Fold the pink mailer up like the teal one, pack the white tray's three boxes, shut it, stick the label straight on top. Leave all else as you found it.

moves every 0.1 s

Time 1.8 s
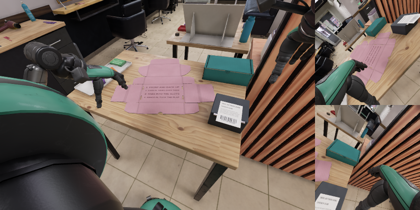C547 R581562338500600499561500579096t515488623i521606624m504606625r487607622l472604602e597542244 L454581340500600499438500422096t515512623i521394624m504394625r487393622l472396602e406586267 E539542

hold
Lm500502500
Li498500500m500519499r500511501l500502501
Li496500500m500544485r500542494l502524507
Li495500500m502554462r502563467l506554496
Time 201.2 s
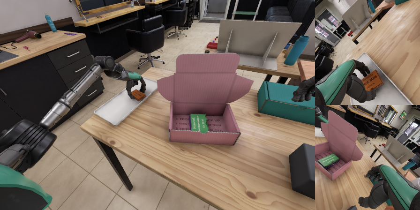C542 R591565314482598498491500600062t515508624i521585625m504586625r487586621l473588609e615565223 L468602387500600500429500430048t515487625i524423626m506426625r490459566l478461560e413571298 E522533

Lt500501500i500506500m499500500
Li500506500m500499500
Lt500498499i500501499m500502499
Lt500491499i500501499m500504499r500500499l501500499
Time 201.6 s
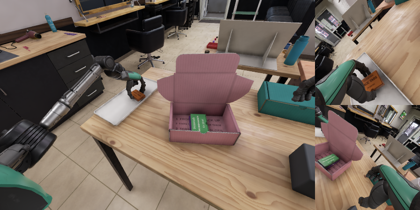C542 R591565314482598498491500600062t515508624i521585625m504586625r487586621l473588609e615565223 L468602387500600500429500430047t515489625i524427626m506426625r490459566l478461560e413571298 E522533

Lt501487499i500503499m500506499r500500497l501500497
Lt501487499i499506499m500506499
Lr500500497l501500497
Li499507499m500507498r500500497
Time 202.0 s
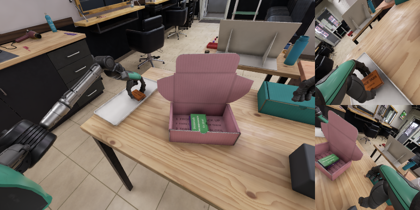C542 R591565314482598498491500600062t515508624i521585625m504586625r487586621l473588609e615565223 L468602387500600500429500430044t515486624i524427625m506427625r490460563l479461557e413571298 E522533

Ll500500498
Lt501488498r500500497l500500498
hold
Lr500499497l500499498
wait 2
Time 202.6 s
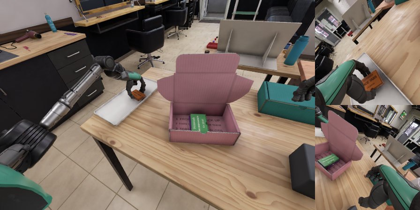C542 R591565314482598498491500600062t515508624i521585625m504586625r487586621l473588609e615565223 L468602387500600500429500430044t515486624i524427625m507428625r490459558l478459553e413571298 E522533

Lr500499498l500499498
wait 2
L500489500r499499499
L500477500
L501464498
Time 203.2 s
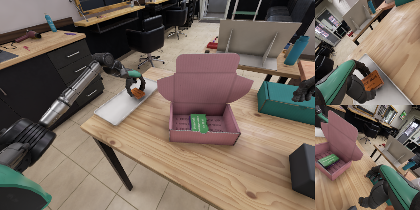C542 R591565314482598498491500600062t515508624i521585625m504586625r487586621l473588609e615565223 L468598387500600500429500430044t515486624i524427625m507428625r490458556l478459551e413569299 E522533

L502457494500502500500
L506456483500506500500
L511463472500510500500
L516476461500513500500
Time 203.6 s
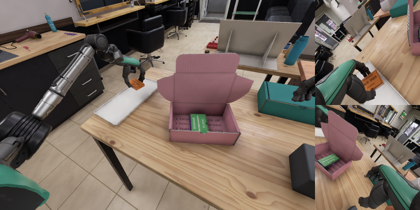C542 R591565314482598498491500600062t515508624i521585625m504586625r487586621l473588609e615565223 L470581381500600500424500435044t515486624i524427625m507428625r489458556l478459551e411565300 E522533

L518487454500516500500
L519496450499517499500
L520499450499517499500e487502488
L520500450499517500500
